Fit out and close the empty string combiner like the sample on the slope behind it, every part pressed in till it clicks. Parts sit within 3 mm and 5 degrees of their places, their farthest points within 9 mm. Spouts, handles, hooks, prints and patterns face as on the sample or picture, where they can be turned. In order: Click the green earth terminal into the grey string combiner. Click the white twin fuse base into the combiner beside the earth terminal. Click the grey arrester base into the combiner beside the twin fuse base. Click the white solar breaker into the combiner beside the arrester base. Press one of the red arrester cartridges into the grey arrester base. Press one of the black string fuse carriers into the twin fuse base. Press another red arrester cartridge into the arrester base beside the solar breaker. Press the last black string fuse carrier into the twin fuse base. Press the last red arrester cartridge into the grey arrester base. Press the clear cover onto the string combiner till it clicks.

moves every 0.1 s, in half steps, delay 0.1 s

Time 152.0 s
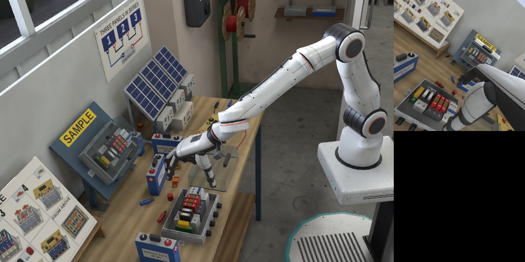C536 R476737515487599499406488532133t521490677i534643678m509645678r486557594l469555584e605633544

R543504586497500525500t500502501i500499500m500499500r500500499l501500500
R539504588496500517500t500507502i500496501m500494500r500500498l501500498
R540504590497502508500t500494499i500502499m500499500r500500502l500500501
R537504593501502497500
R534504590502502488500t500494498i500503499l500500502
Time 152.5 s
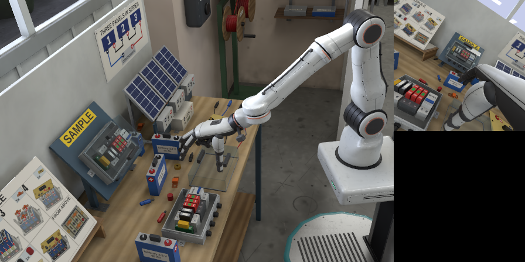C536 R485738537474597496408477532126t521494678i533641679m509642678r486557593l470555583e618629552

R526500576502502484500
R519498559503502481500
R515500550505502481500
R515506550505500479500
R517518554504500477500
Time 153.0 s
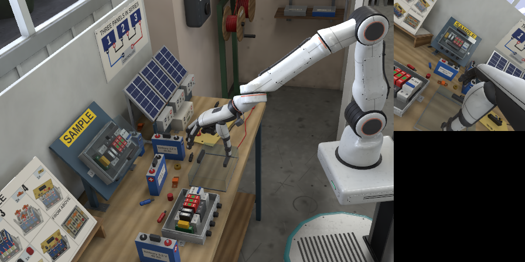C536 R492739556491600498406492533132t521490676i533643678m509643678r486557594l470555585e622628555

R517530549504500477500
R511536528
R504534511502500495500
R501524502
R500514500
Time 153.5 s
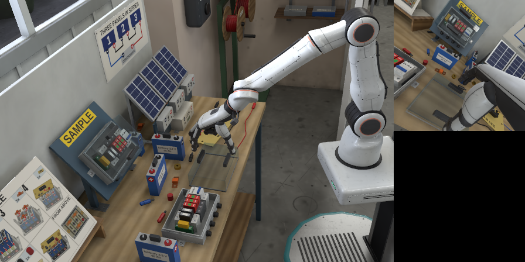C536 R495748563502600500406502533132t521490676i533643678m509643678r486557594l470555585e615630556

R502506499
R503502501
R503502501
hold
hold
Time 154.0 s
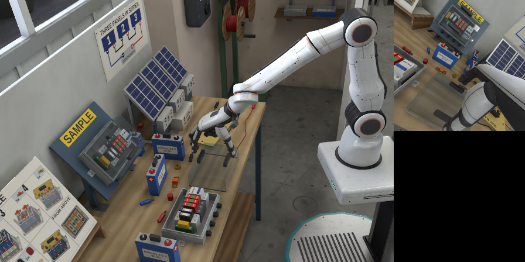C536 R495749563502600500406502533132t521490676i533643678m509643678r486557594l470555585e615630556

hold
hold
hold
R502498499
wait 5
R502510499t500506500i500495500m500496500
R502522499498500501500
R500528500t500505500i500495500m500496500
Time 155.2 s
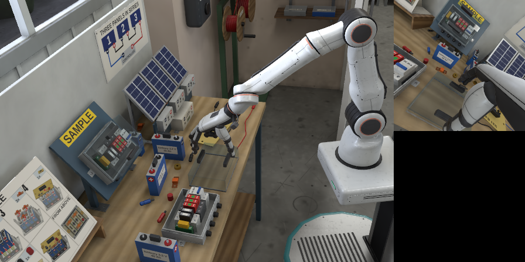C536 R495752563502600500406502533123t521495677i533639678m509640678r486557594l470555585e614630556

R501526502t500505500i500495500m500496500
R500518500t500506500i500495500m500496500
R502512499t500501500i501500500m500496500
R503506501t501512502i500495501m500496500r500500499l500500499
Rt502537501i499483502m500485499r500500496l500501497
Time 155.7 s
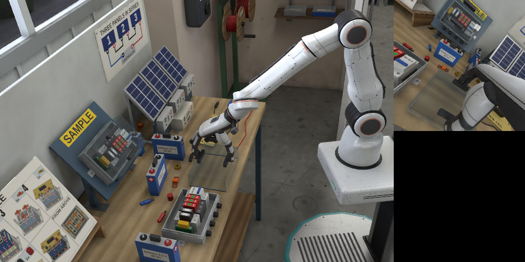C536 R495756563502600500406502533118t521496676i534636678m509636678r486557594l470555585e611631556

Rt503559495i498471501m500474498l501501496
Rt504565492i498467500m499470497r500500496l501501496
Rt504565491i498466500m499469497r500500496l501501496
Rm499468497r500500496
Ri498465500r500501496l501501497
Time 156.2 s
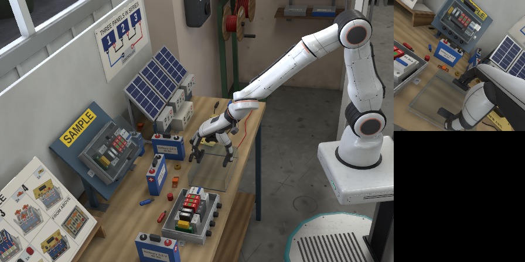C536 R495756563502600499406502533114t522500677i534636678m509636678r486557587l470557578e611631556

Rr500501496l500501497
R503498501
R503480501m500468497r499501496l500501497
R502456499
R502422499r499501497l500501497
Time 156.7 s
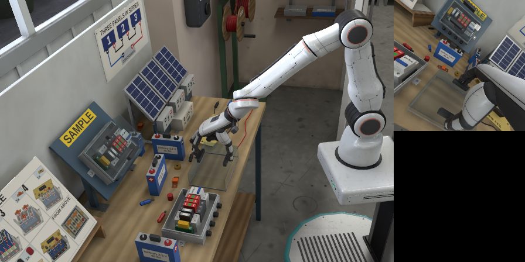C536 R495752563502600499406502533114t522500677i534636678m509636678r486559582l470559574e613630556

R500400494
R491402471r500502498
R480416443
R473444420
R465468406
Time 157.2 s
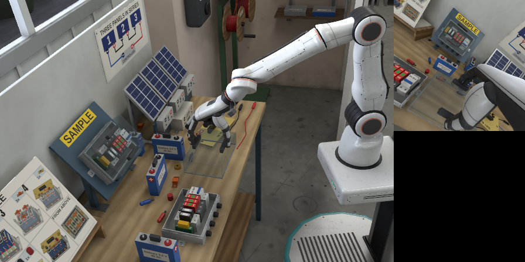C536 R492731554501600500406501533114t522500677i534636678m509636678r486560580l469559572e621629555

R463482401
R463484401
R465482400
R465482400
R465482402499498503500
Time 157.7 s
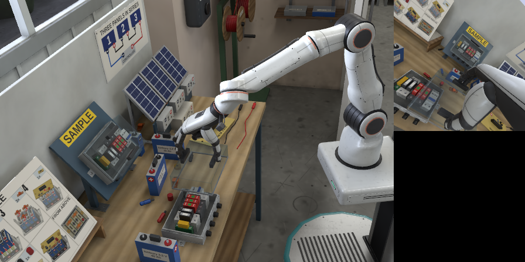C536 R481726525502600501406502533114t522500677i534636678m509636678r486560579l469559572e608632547

R465484400
R466492408
R471506421
R483524451
R495536483
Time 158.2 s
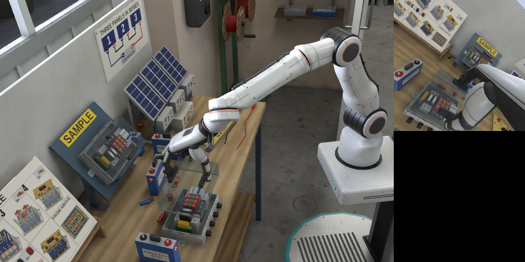C536 R472728502502600501405501533114t522500677i534636678m509636678r486560579l469559572e596638538

R500528500
R501514504
R503506503
R503504503
hold
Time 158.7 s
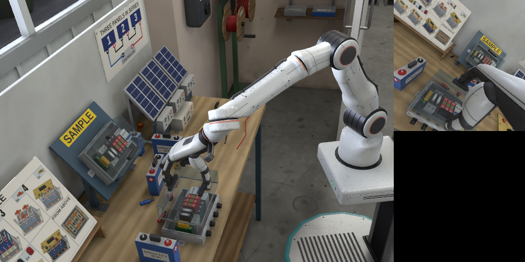C536 R472733501501600500405501532114t522500677i534636678m509636678r486560579l469559572e595638537

hold
hold
hold
hold
R501496504
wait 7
R501502502
R501520502
R501538504
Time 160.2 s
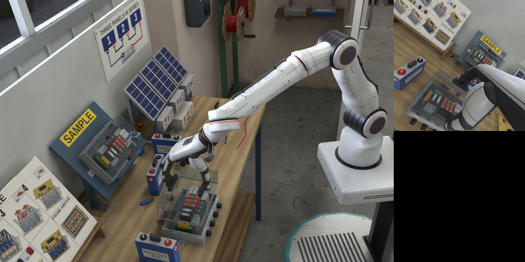C536 R472734501501600500405501532114t522500677i534636678m509636678r486560579l469559572e595639537

R501542504
R503534501
R503524501
R503520501
R501516502
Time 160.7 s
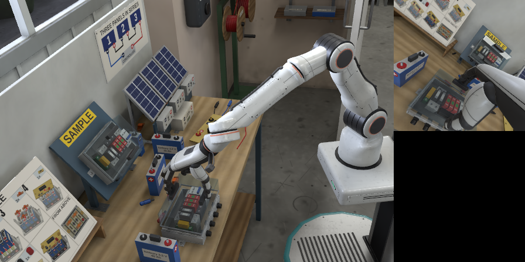C536 R472744501501600500405501532114t522500677i534636678m509636678r486560579l469559572e592640536

R501514502
R503512501
R503512503
R501514502
R501520502
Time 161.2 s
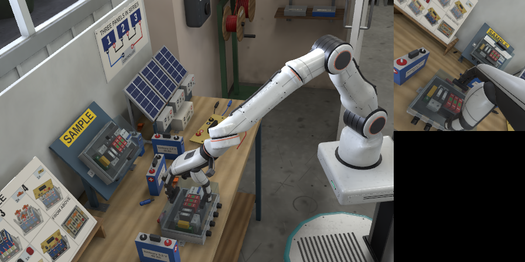C536 R472747502501600500405501532114t521500677i534636678m509636678r486560579l469559572e591641536

R503528501500500500500
R503534501
R503536503
R503536503
R503536501
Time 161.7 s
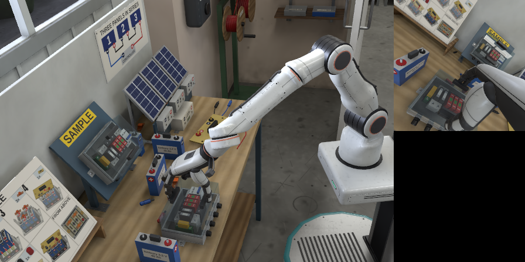C536 R472748502501600499406501533114t520499676i533634678m509635677r486560579l469559572e590641536

R503534501
R504522500
R505508502
R503506503
hold
R503506501
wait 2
R503500501
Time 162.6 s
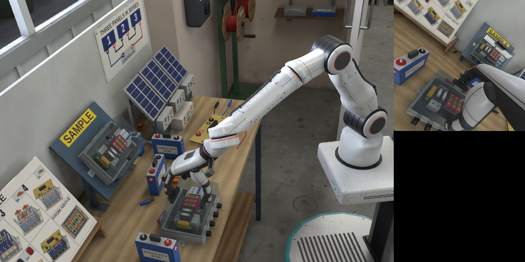C536 R472748502502600500406502533114t521499676i534635678m509635678r486560579l469559572e591641536

R503494501
R503492501
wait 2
R503496501t501534500i499483501m500484499
Rt499500500i500499500m500499500
R503494501t500499500i500501500m500501500
R503488501t500499500i500501500m500501500
R503474501t500499500i500501500m500501500
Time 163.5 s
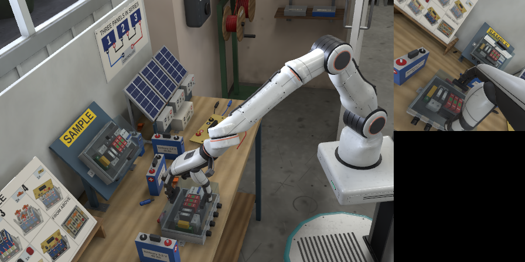C536 R472747502502600500405502533119t521496676i534637678m509638678r486560579l469559572e591641536

R503460503t500498500i500502500m500502500
R509440505499500503500t500491500i499504501m500508500r500500504l501498504
R514424507498500507500t501493500i500506500m500506500r500498505l500498504
R525420509496500517500i500503500m500503500r500496506l501497508
R537430513493500524500t501501500r500498507l500499505
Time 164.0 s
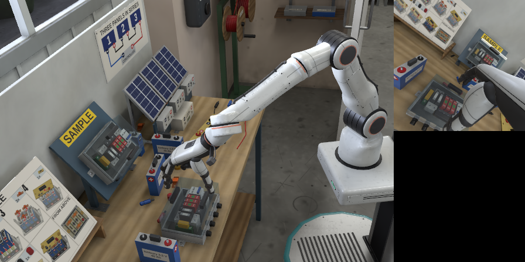C536 R473735502498600499405499532133t521489676i534642678m509644678r486560583l469558575e597638538

R542442513490500530500l500500505
R540452514491500527500r500500506l500500502
R530468512493500520500r500500503l501500502
R522478506495500515500r500500503l501500502
R512490504l501500502
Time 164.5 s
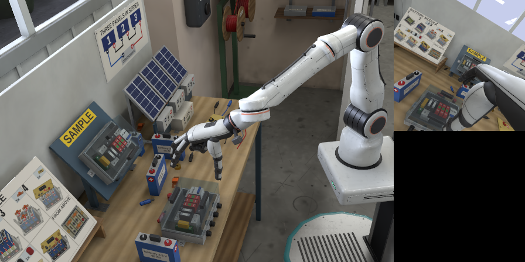C536 R481719505473596491408478533132t521490676i534643678m509644678r486557592l469556582e618629548

Rl500499502
Rr500500501
hold
hold
Rl501500500
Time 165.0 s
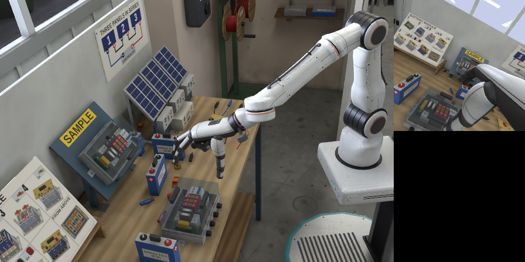C536 R482718505472596491409476533132t521490676i534643678m509644678r486557594l469555584e619629548

hold
hold
hold
hold
hold
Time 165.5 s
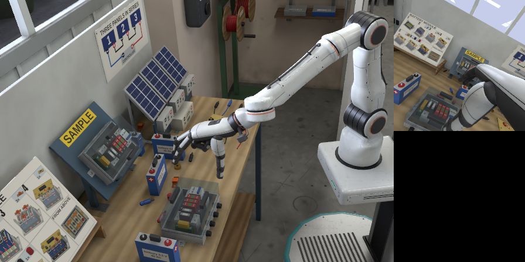C536 R482718505472596491409477533132t521490676i534643678m509644678r486557594l470555584e619629548

hold
hold
hold
hold
hold
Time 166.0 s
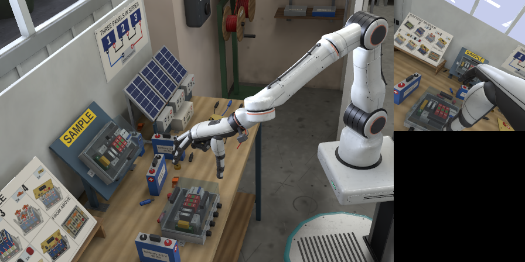C536 R482718505472596491409477533132t521490676i534643678m509644678r486557594l470555584e619629548

done
